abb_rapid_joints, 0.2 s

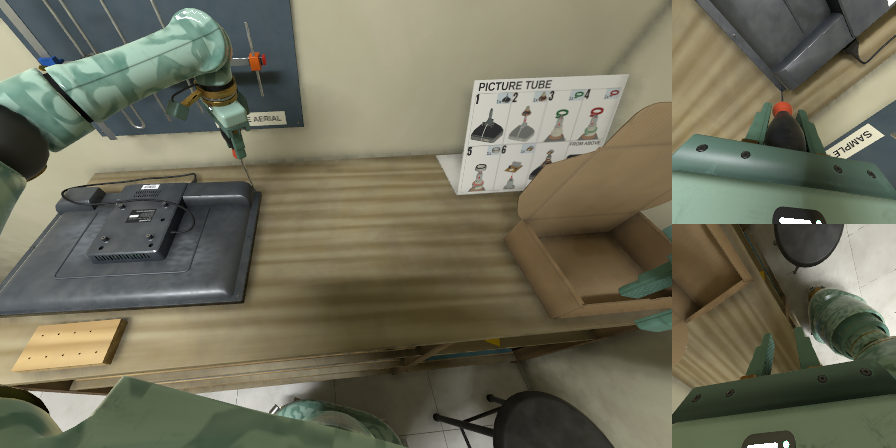R joints 102 81 -75 136 -122 124 102, 354 -328 968, 0 1 -100, -100 0 0, 30. L joints 98 45 -80 78 117 -117 -148, 611 336 917, 8 11 -99, 62 77 14, 35. Torso joints 235. Base. Head 11 53. Camera 183 14 1261, 59 12 -80, 20 -98 0
T_ROB_R: MoveAbsJ [102.1,81.5,-75.0,136.0,-122.4,124.4,102.0], vmax, fine, tool0;
T_ROB_R: g_MoveTo 29.8;
T_ROB_L: MoveAbsJ [97.9,45.2,-80.4,78.3,116.8,-117.0,-147.7], vmax, fine, tool0;
T_ROB_L: g_MoveTo 34.6;
Set_torso [235.4];
Set_base [0.0,0.0,0.0];
Set_head [11.5,52.8];

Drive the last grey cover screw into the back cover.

T_ROB_R: MoveAbsJ [102.2,81.6,-75.0,136.1,-122.4,124.4,102.0], vmax, fine, tool0;
T_ROB_L: MoveAbsJ [98.6,45.4,-80.8,78.3,118.0,-117.3,-144.0], vmax, fine, tool0;
T_ROB_L: g_MoveTo 0.0;
